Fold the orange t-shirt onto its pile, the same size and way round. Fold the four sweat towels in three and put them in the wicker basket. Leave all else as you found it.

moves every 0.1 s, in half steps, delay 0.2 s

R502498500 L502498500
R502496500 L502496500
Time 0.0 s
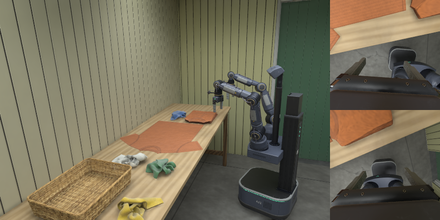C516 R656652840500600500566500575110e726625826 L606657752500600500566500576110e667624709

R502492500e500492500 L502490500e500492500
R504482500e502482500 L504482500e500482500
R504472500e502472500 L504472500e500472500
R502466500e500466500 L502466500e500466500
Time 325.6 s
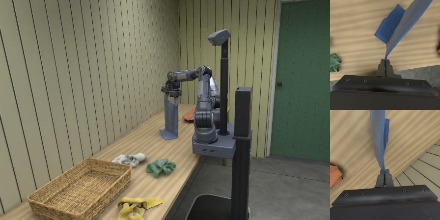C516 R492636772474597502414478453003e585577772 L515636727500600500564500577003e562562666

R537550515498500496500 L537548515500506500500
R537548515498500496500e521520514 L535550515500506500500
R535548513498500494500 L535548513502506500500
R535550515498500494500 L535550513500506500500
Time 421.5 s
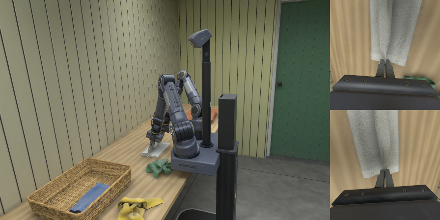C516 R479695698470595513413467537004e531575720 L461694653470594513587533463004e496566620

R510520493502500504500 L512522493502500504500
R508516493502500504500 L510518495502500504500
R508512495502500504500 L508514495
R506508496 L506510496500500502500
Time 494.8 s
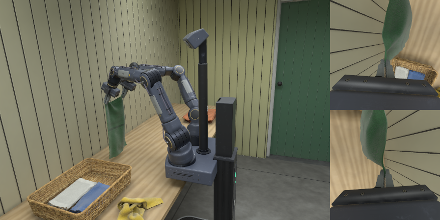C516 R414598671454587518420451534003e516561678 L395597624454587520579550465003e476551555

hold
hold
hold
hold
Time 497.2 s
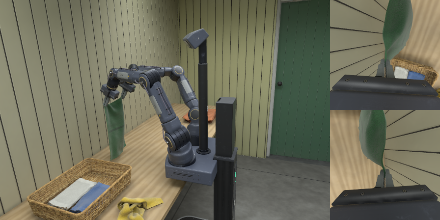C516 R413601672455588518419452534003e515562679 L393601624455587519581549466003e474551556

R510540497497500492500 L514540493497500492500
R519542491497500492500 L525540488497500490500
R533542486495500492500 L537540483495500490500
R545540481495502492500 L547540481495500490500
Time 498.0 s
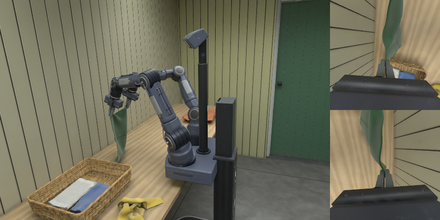C516 R422619669464592515415462536003e519562682 L403618619466593515585537464003e475551553

R545542481495500488500 L543542481495500490500
R541542481495500488500 L543542483495500490500
R541542481495500490500e505504510 L543542483497500490500
R541542483497500490500 L541540483495500488500
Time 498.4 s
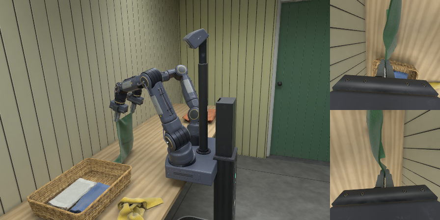C516 R431627665471595512412469537003e522561682 L412627616472595512588530462003e477550551

R543544483497500490500 L543542481495500488500
R541542483495500490500 L541542481495500490500e506498504
R543542483495500490500 L543544481497500490500
R543542483495500490500 L543542483495500490500
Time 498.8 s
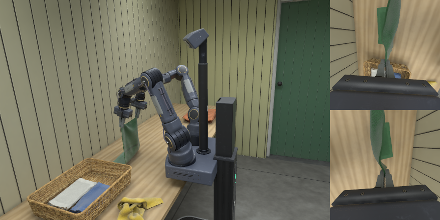C516 R439637661478597509411476537003e524561683 L420636612479597509589523462003e477549549

R541542481495500490500 L543542481495498490500
R541542481495500490500 L543540481495500490500
R543540481495500490500 L543540483497500490500
R545542483495500488500 L543540481497500488500
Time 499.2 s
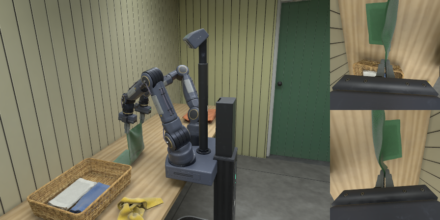C516 R448646658484599506409483538003e525561684 L428645608485599506591516462003e478549550

R543542483497500488500 L543540481495500488500
R541540481497500490500 L543540481495500490500
R543540481495500490500 L545540481495500490500
R545538481495500490500 L545538481497500490500
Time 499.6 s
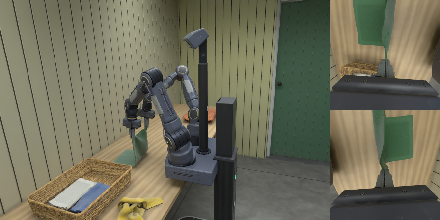C516 R456655654491600503408491539003e524562685 L437653605493600504592508461003e477549550

R545538481495500490500 L545538483495500490500
R545538481495500490500 L545538481495500490500
R545538481495500488500 L547538481495500490500
R545534481497500490500e485514511 L545534481497500490500
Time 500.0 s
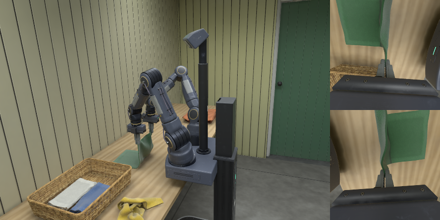C516 R465663651498600500408498539003e523563686 L446662601499600501592501461003e476550552

R545534479497500490500 L547534481497500490500
R547534481495500490500 L547536481495500490500
R547534481495500490500 L547534481495500490500
R547532481495500490500 L545532479495500490500
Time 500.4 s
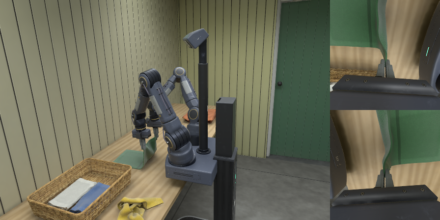C516 R474671647505600498408506539003e520566688 L455670597506600498592493461003e475551555

R541528481495500490500 L541528481497500490500
R539526483497500492500 L539526483497500492500
R535524485497500492500 L535524485497500492500
R531520486498500494500 L531520488498500494500
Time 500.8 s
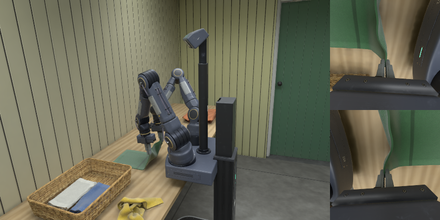C516 R483678643512599494409513539003e517568689 L464677594513599495591486461003e472552558

R527518488498500494500 L527516488498500494500
R523514490498500494500 L523514490
R520510493 L519512491500500496500
R516508493 L514508493500500496500
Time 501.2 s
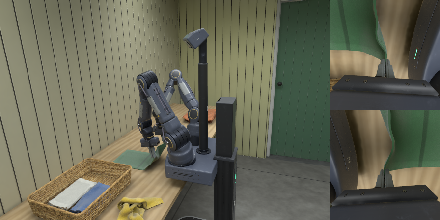C516 R489682640516598493409518538003e513570689 L470681591517598493591482462003e470554561

R512506493500500498500 L512506493
hold
hold
hold
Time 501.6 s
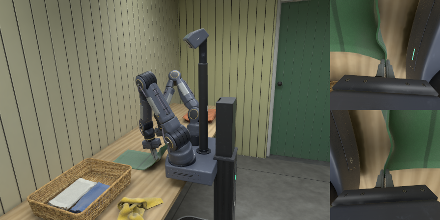C516 R492684639519598492410520538003e512571689 L473683590519598493590479462003e469555562

hold
R496498502 L496496502
R490496505500500502500 L490494505500502502500
R484492507502500506500 L483490509500502504500
R481490509503500508500 L477488512502502506500
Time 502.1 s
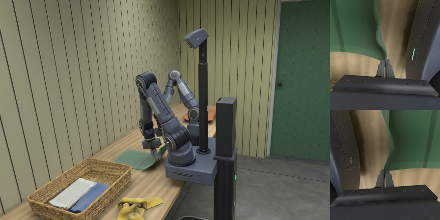C516 R492684639519598492410520538003e512571689 L473683590519598493590479462003e469555562

R475488514503502508500 L469488514503500508500
R469490516505502508500 L465488517503500510500
R465492519505502510500 L461488519505502510500e510496505
R465494519505502512500 L461492519505502510500e508498505
